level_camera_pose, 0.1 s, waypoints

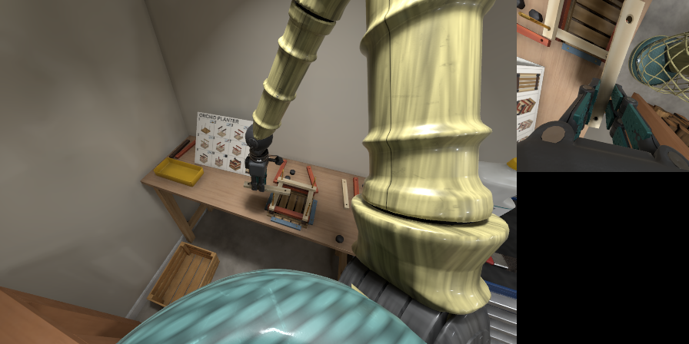R 2 573 484, 0 100 1, -23 1 -97, 21. Base. Head -27 46. Camera 782, 0 72 69, 100 0 0
R500643371500600501477501403021 B500500500 E500500

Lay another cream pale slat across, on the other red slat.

R500643371500600500478500402000 B468501453
